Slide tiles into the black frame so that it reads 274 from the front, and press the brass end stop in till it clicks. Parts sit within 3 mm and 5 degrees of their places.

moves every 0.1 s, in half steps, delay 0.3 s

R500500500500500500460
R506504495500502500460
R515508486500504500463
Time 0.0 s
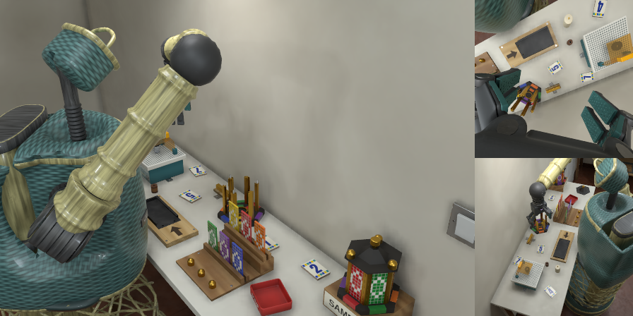C528 R449664634500600500510500599112e475581520

R531516468499506498500
R550528451499512498500
R563534438500516500500e520506438
R570536430500516500500e520508431
R573538428500518500500e522510427
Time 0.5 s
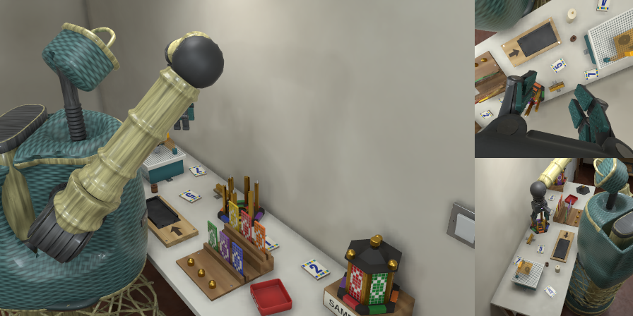C528 R454667630500600500514500599070e476581517

R573538428500518500500e519512430
R576538428500518500500e516512429
R575538427499518498500
R573536428499518498500
R573536428499518498500
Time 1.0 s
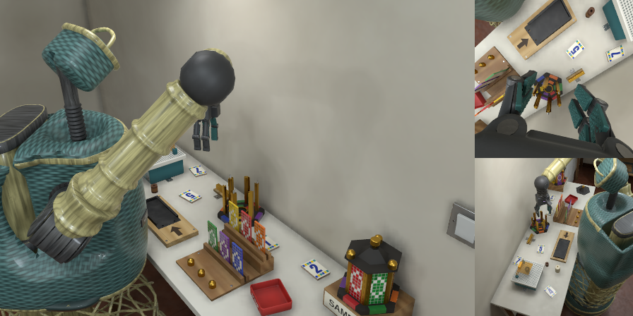C528 R473677610500600501530500595070e482584498

R574536429500518500500
R574538429500518500500e507518441
R573538428499518498500
R571536429499518498500
R573538428499518498500
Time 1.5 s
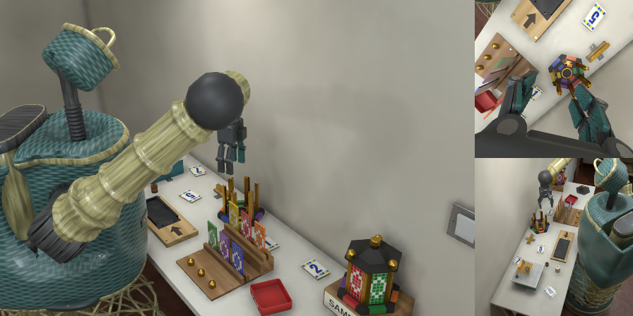C528 R494688590499600501547500589070e486590479

R576538428499518498500
R574538429499518498500
R574538429499518498500e503522455
R574536429500518500500e502522458
R573536431500518500500
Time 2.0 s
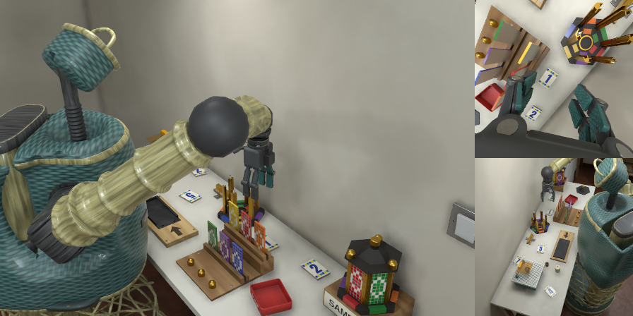C528 R514699570500600500561500579070e488596463

R574538429499518498500
R576538428499518498500
R574536429499518498500
R571536432499518498500
R566538438499516498500
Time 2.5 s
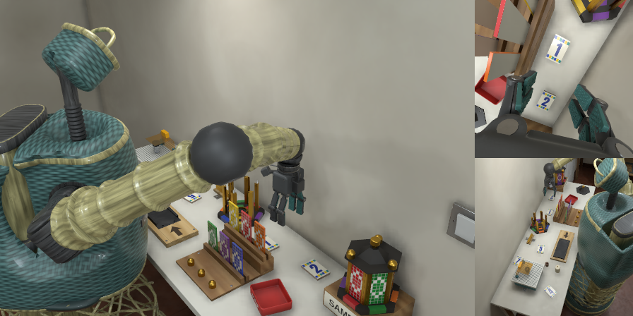C528 R537710548500600500575500566070e490606448

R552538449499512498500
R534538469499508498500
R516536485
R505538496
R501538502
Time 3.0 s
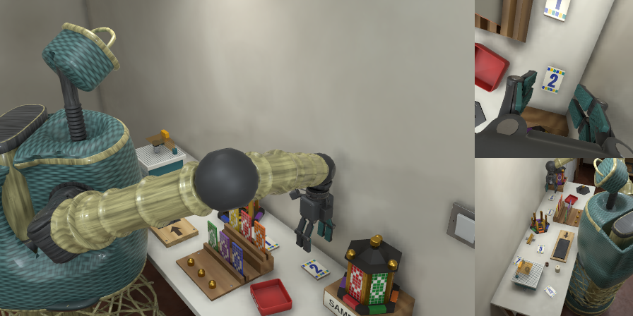C528 R552720533500600500583500556070e492613442

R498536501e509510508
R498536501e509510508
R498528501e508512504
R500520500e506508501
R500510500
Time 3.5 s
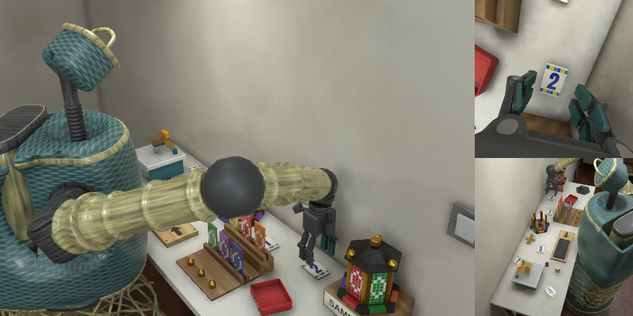C528 R553732532500600500583500555070e495619443

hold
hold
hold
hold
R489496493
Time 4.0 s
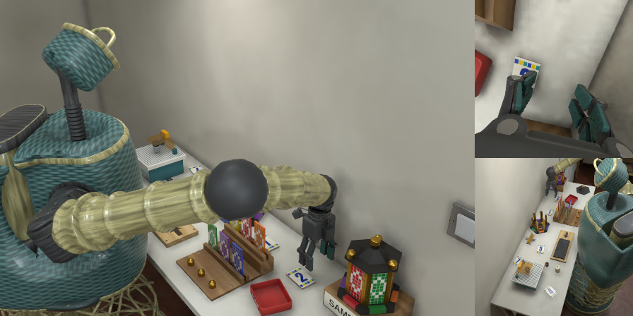C528 R553734532500600499583500555070e496620443

R476492483503502500500
R458486469
R446484461
R453486466
R470490478
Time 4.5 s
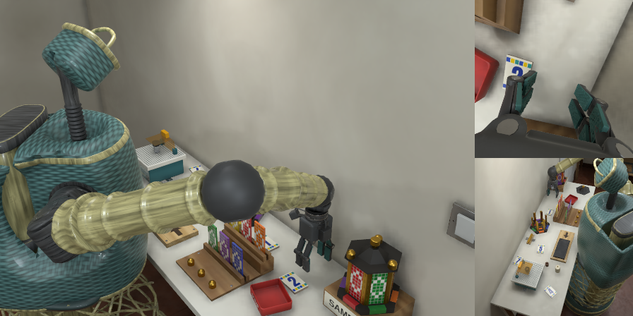C528 R549733529500600501584499555070e495619441

R487498490
R498500497498502501500
hold
hold
R498494501500494500522
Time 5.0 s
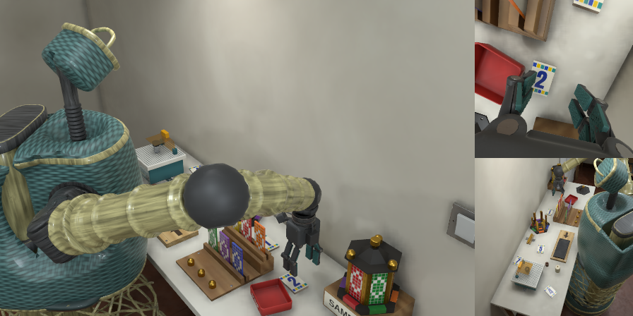C528 R541731523500600501584499555070e488615432

R497490500500490500500
R499488498500482500500
R499488498500472500500
R499494498500468500500
R496498498500466500500
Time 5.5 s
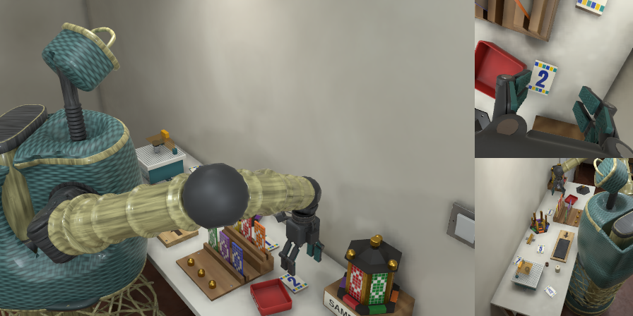C528 R540730523500600500581500559093e487615431

R496500498500464500500
R499500498500464500500
R499500498498464501500
R496500498498464501500
R496500498500464500500
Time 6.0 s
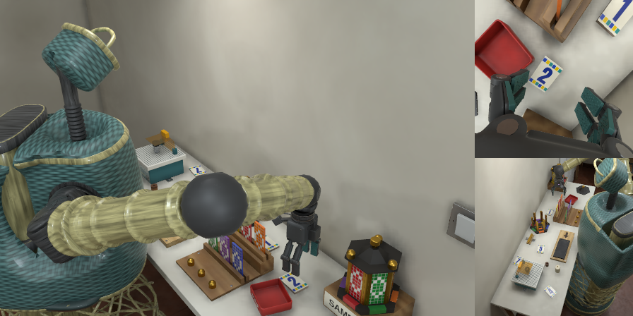C528 R540728522500600501558499581092e487618428

R497500500502464499500
R499500498500464500500
R498500497500464500500
R498500497500466500500
R498500497500466500500
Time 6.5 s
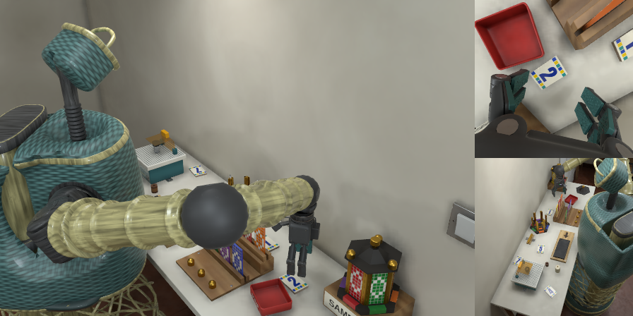C528 R539728521500600500523500597092e487622425

R497500500500464500500
R497500500500464500500
R498500497500464500500
R498500497500464500500
R499500498500464500500
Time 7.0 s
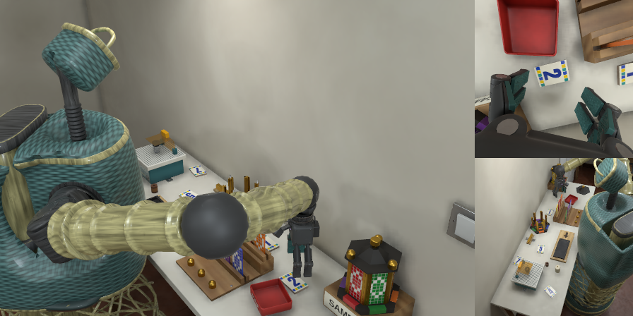C528 R538728521500600500489500599092e487625422

R497502500499466498500
R496516498500468500500
R496532498500470500500
R499534498500478500500
R500526500500486500500
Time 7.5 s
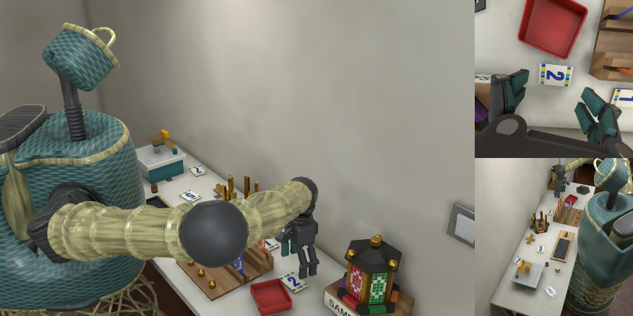C528 R538729520500600500460500592092e487627421

R498514501
hold
R500500500
hold
R500500500500500500497
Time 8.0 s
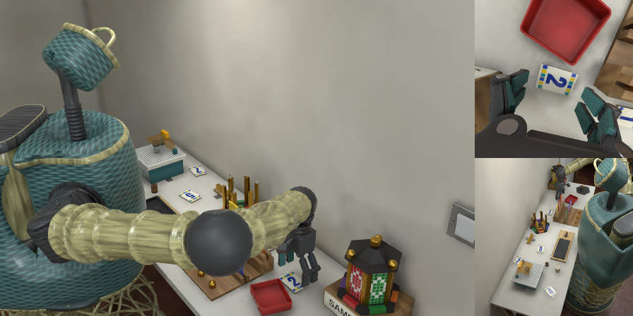C528 R537736519500600500447500585092e489632420

R498508501
R497516502
R497524502
R498528504
R500526503
R500520500
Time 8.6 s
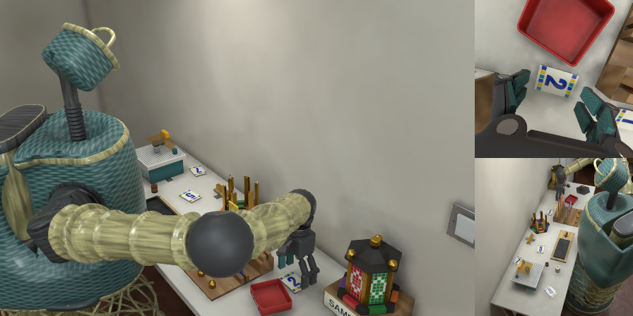C528 R537738520500600500447500585089e489633421

hold
hold
R498500501500498500477
hold
R500500500
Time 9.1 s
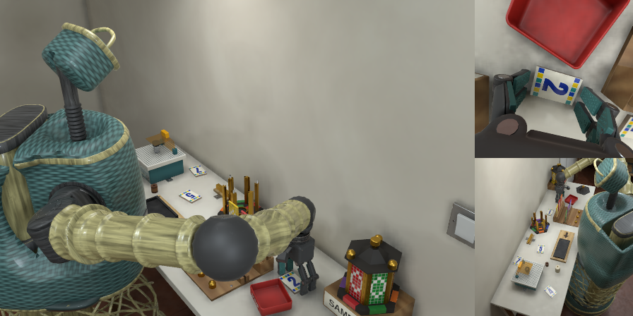C528 R537744520500600500447500585089e491635422

hold
R500500500
R500488500
R500472500
R500446500500502500500
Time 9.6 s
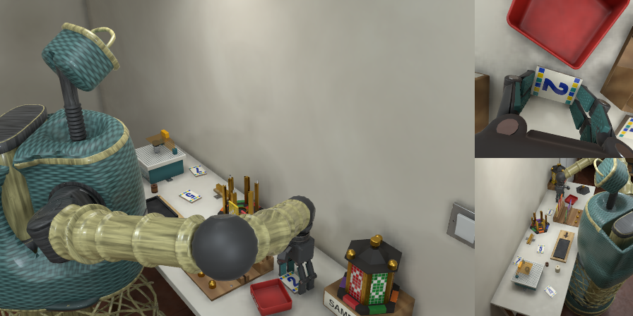C528 R537743520500600500446500584074e491635422

R497426500500504500500
R495412497500510500500
R490410490498518501500
R486410485498526501500
R481410482500530500500
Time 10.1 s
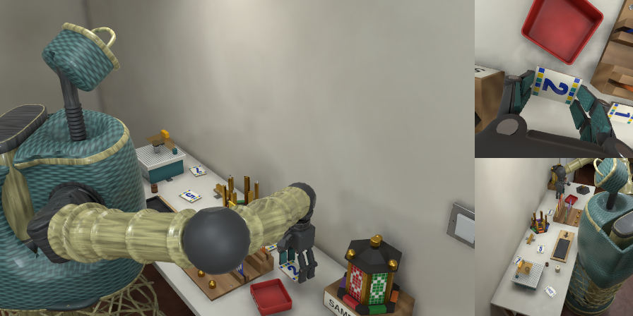C528 R537730520500600501448500585074e487630420

R480408480500534500500
R480412480498534501500
R480422480498534501500
R481438482498534501500
R480462480500534500500
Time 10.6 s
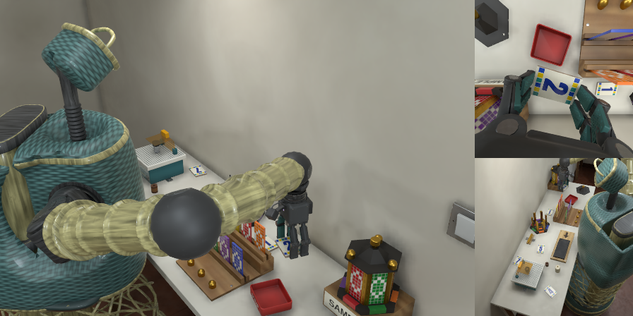C528 R532705515501600501473500596074e476617415

R480484480500536500500
R480496480500534500500e474484490
R480500480498534501500e474484490
R480500480500534500500e474488490
R481498482500534500500
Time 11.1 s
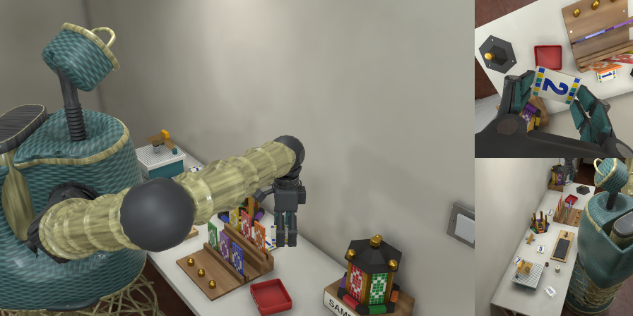C528 R526694509501600500506500600074e465609410

R480498480500534500500
R480500480500534500500
R480500480500534500500
R480498480498534501500
R481498482498532501500
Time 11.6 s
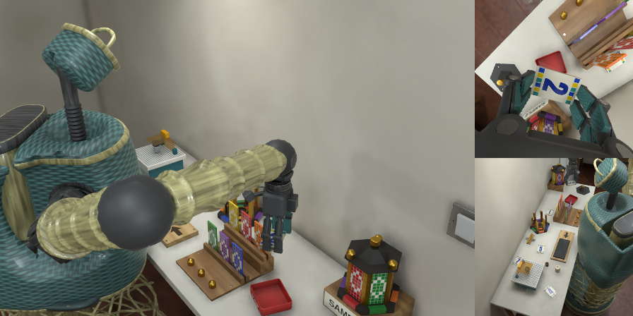C528 R521694504501600500538500593074e458606407

R482500486500528500500
R487500490500520500500
R492500493501512502500
hold
R500498500500502500500
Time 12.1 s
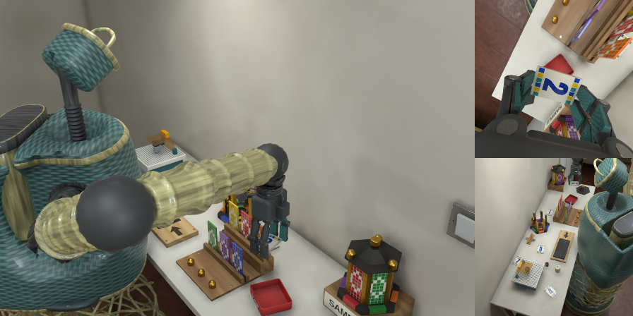C528 R515694499500600500564500577074e451604403

hold
hold
hold
B495500506
B487500518
B477499531
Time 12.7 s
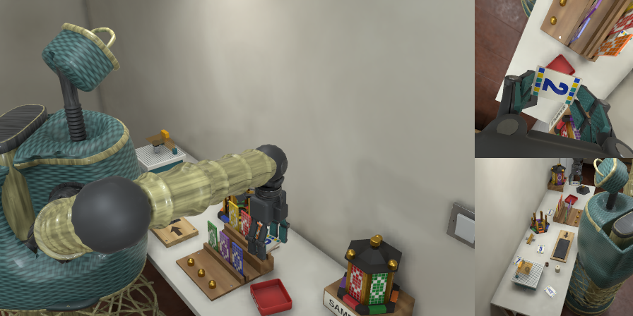C528 R515694498500600500566500575074e450604403

R497496505 B469499541
B461498550
R500498503 B454497561
B448497567
B444497571
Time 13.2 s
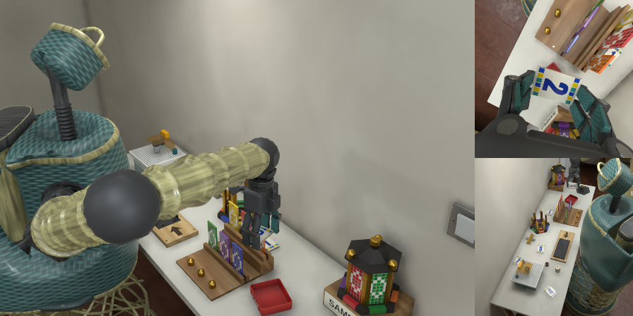C528 R508694513500600500558500581074e454604414

B442496575
B443496575
R501502502500498500500 B443496573
B446496569
B449497564
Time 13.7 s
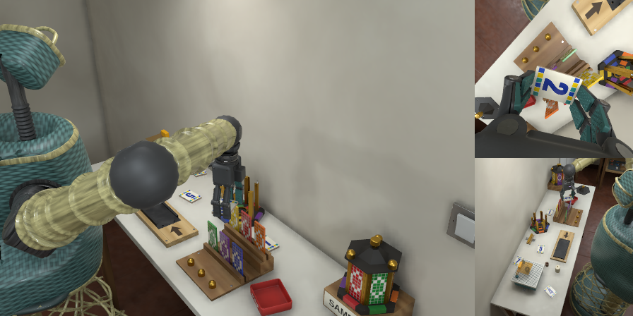C528 R483694549500600500534500594074e459604439

B455497556
B463498548
R502502499 B470499537
R502500499 B480499525
B489499515
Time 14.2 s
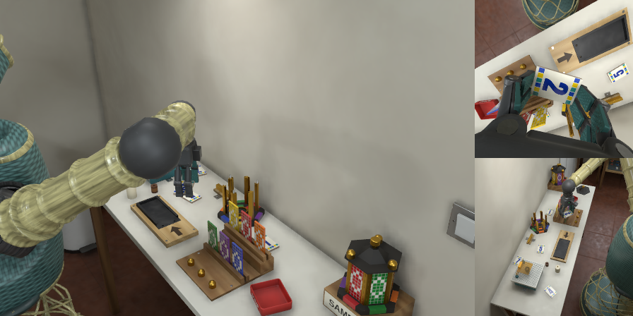C528 R455694573500600500511500599074e457604458

R504502499501502502500
hold
R499498498500500500500
hold
hold
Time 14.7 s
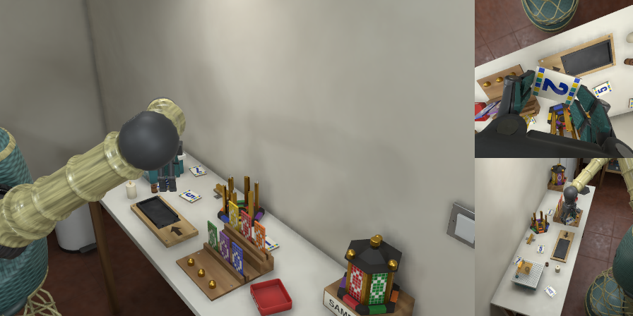C528 R444694579500600500503500600074e455604464

hold
hold
R500506500500504500500 B500500500
R498516501500510500500
R498528501500518500500
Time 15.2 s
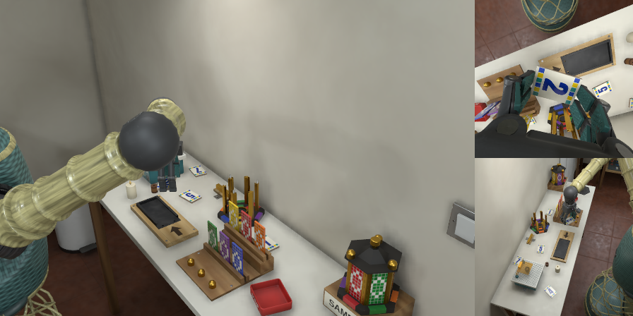C528 R444694579500600500503500600074e455604464

R501538502500524500500
R501546502500528500500
R500550500500532500500
R500550500500534500500
R500546503502534499500
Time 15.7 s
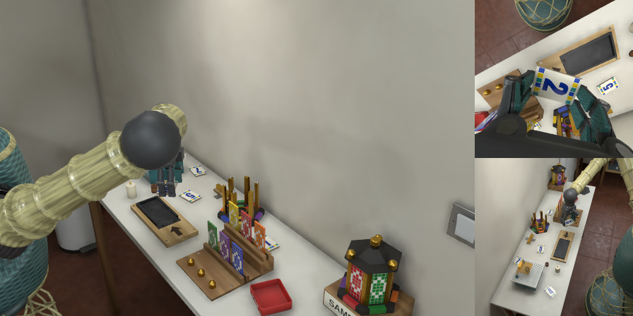C528 R444700579500600500516500599074e455604466

R500546503502532499500
R501548502500532500500
R500548500500534500500
R500548500500534500500
R500546503500532500500
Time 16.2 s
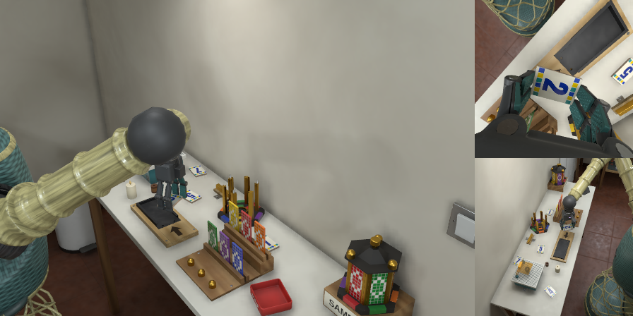C528 R444713580500600500546500589074e457605472

R501546502500532500500
R501546502500530500500
R500542500500526500500
R498532501502520499500
R498520501502512499500
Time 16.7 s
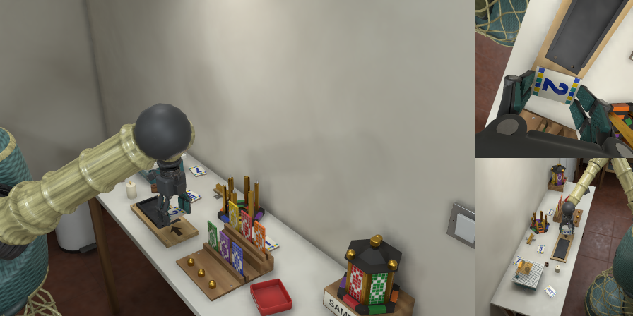C528 R445727580500600500572500570074e459606479

R500508500500506500500
hold
hold
hold
hold
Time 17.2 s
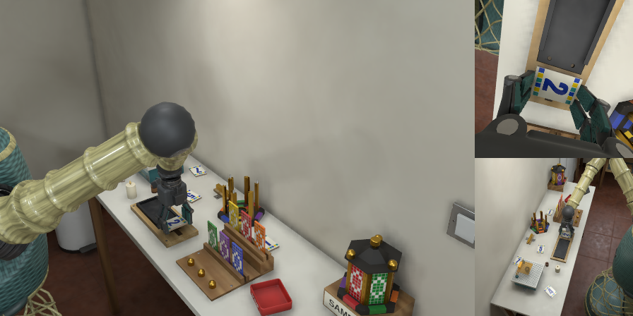C528 R445735580500600500582500557074e461607484

R496510501
R493520501
R492520503
R492516509
R488508517
R484502522
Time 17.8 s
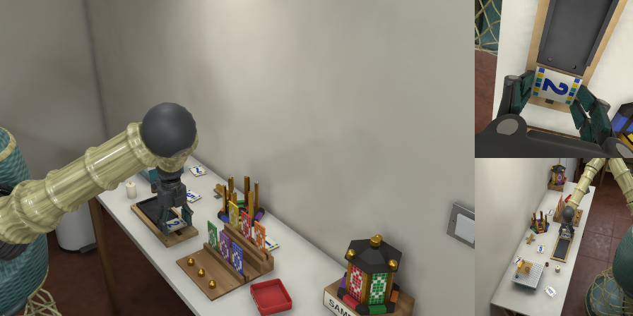C528 R444737580500600500582500557074e461608485

R483502524
R485502520
R491502512
hold
hold
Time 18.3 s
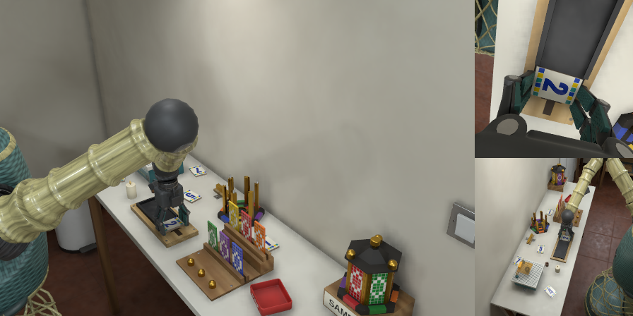C528 R441739585500600500582500557074e462608492

hold
R500502500500500500510
hold
hold
hold
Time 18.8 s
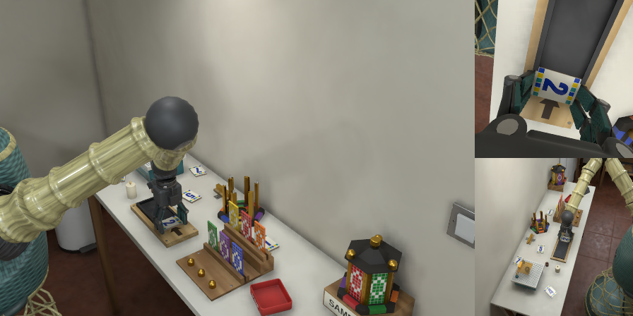C528 R440739586500600500582500557074e462608494

R498492501
R498480501
R501466512
R505450529
R512452554499502498460
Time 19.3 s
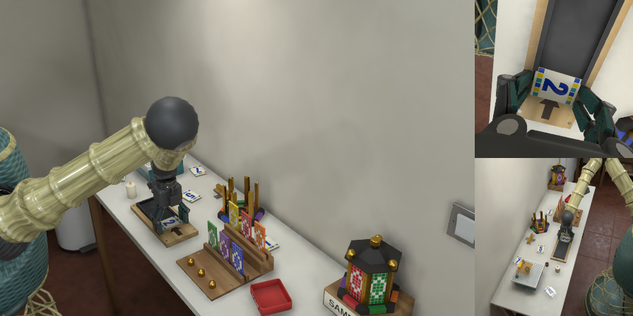C528 R440739586500600500582500557085e462608494

R517470580499502498460
R520488596500502500460
R520498604500502500460
R520500604500502500476
R518500605e495518588
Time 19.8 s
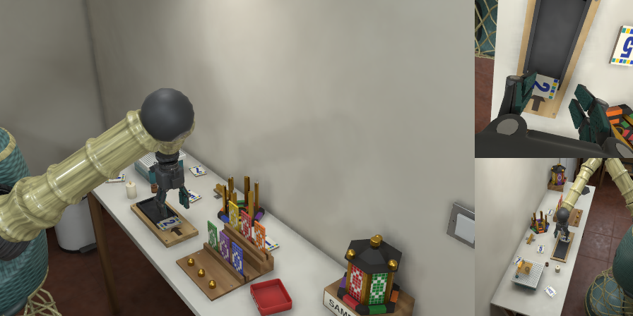C528 R442728597501600500582500557059e460604499

R521500605502502499500e494520586
R521500605e492524585
R523500607502502499500e491528583
R521502605502502499500e488530583
R521502605502502499500
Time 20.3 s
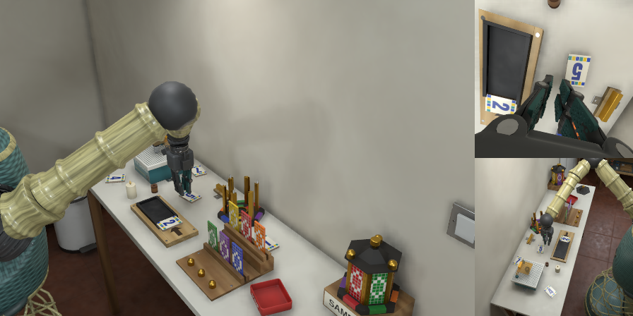C528 R448728626500600499584501555016e459610524

R520500606502502499500
R522506602
R520514594502502499500
R516522576
R511524550503502498500
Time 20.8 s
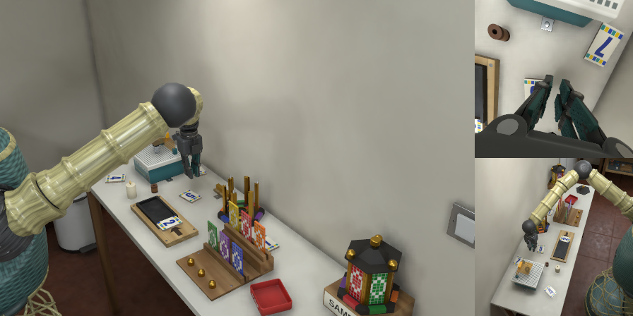C528 R454728655500600499585501553016e456619547

R505518526
R505506509
R501502502
hold
hold
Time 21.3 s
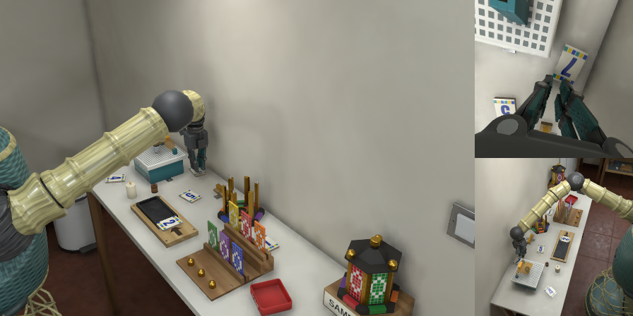C528 R458732673500600499585500552016e453629562

R501508504
R500516510500498500500
R501524517500496500500
R500526520500496500500
R500522513
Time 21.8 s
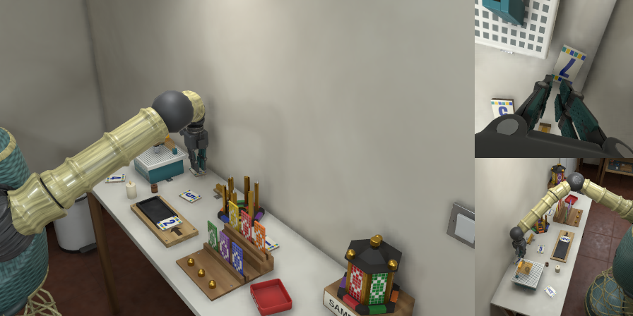C528 R458733673500600500585500552016e453630562

R501516507
R500512503
R499512498
R505508491
R511506481e506492488
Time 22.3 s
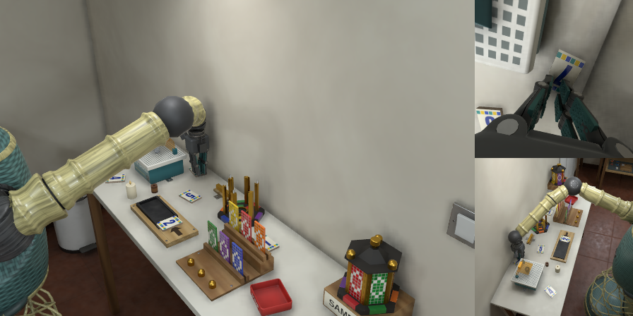C528 R458740677500600500584500554016e452636567

R515506470
R517506466
R516506465
R512506463
R508506458
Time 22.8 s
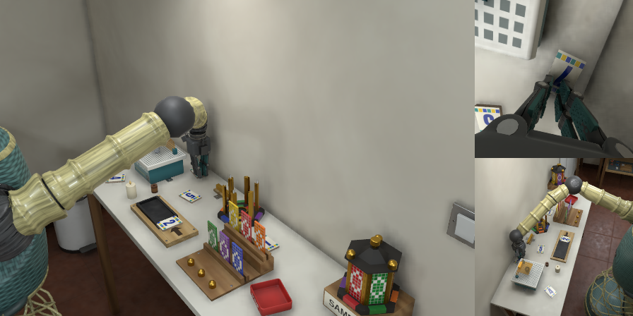C528 R460740673500600500584500554015e454634564

R505506458
R502506458
R499506460
R500506464
R499504470498500501540
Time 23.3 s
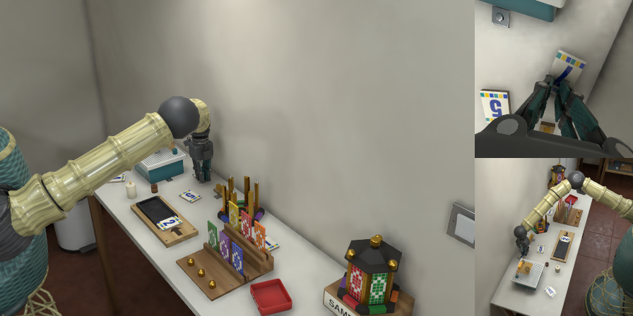C528 R463740663500600501584500554015e458630554

R499494483498500501540
R499482498499502498540
R494476518499508498531
R488478530500514500500e480486526
R489486531500514500500e481492528
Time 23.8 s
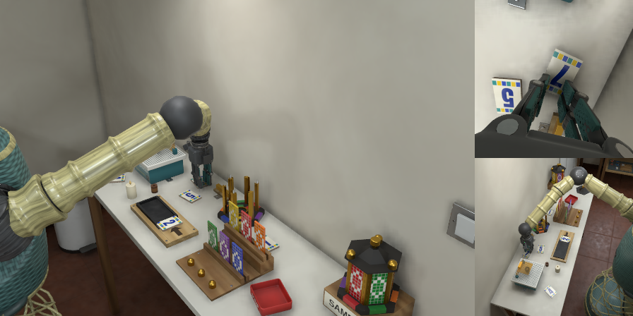C528 R463740656500600500584500554039e460628549

R493490526500512500500e486498524
R495494514
R498498504500502500500
hold
hold
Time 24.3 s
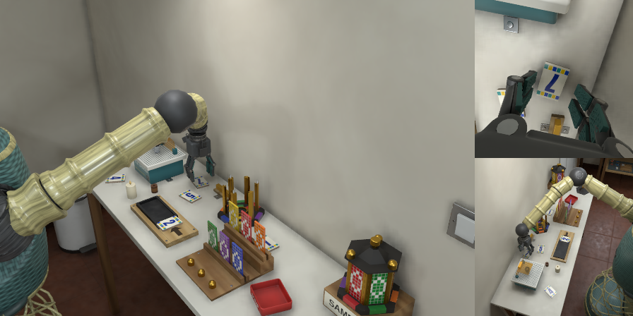C528 R460735662500600500589500545070e456626554

R496508498
R492516496
R492524496
R493526498
R496524498
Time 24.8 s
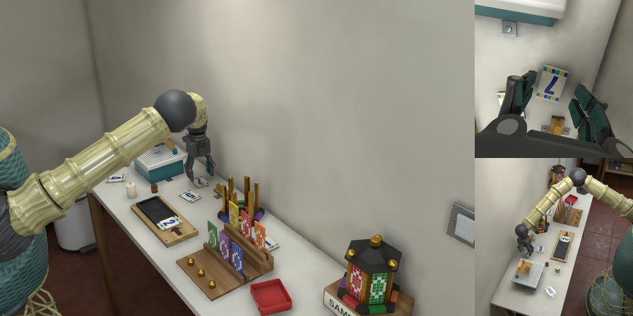C528 R460736662500600500590500544070e456626555

R499518498
R500510500
hold
hold
R500500500500500500471
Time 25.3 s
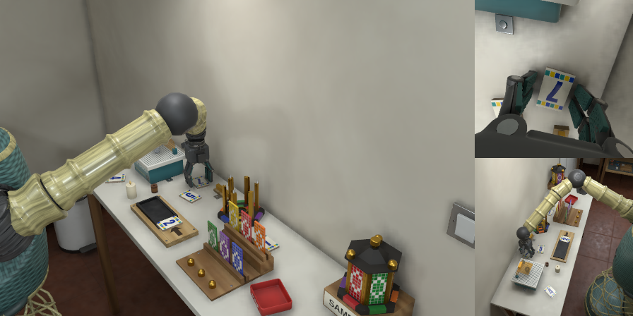C528 R459742662500600500590500544070e456629556

hold
hold
hold
R500500500
R500486500
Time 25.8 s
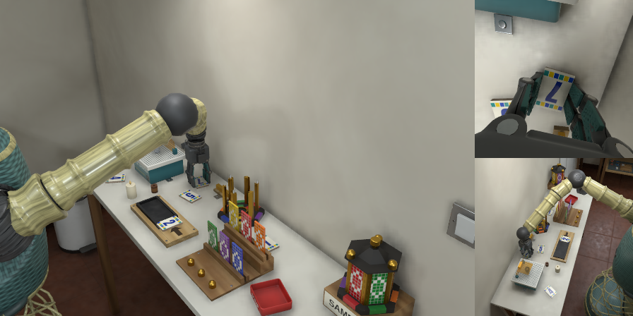C528 R459742662500600500590500544049e456629556

R499472498
R497450487500494500500
R496438475500486500500
R494448459500476500500
R495470445500470500500
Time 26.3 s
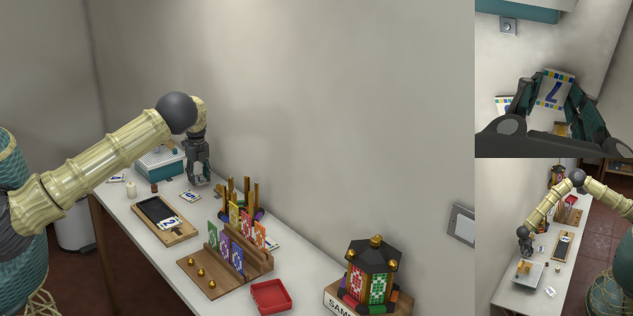C528 R459738661500600500590500544049e456628555

R495488438498466501500
R494496437498464501500e517486444
R492498438500464500500
R490498439498464501500
R492500435498464501500
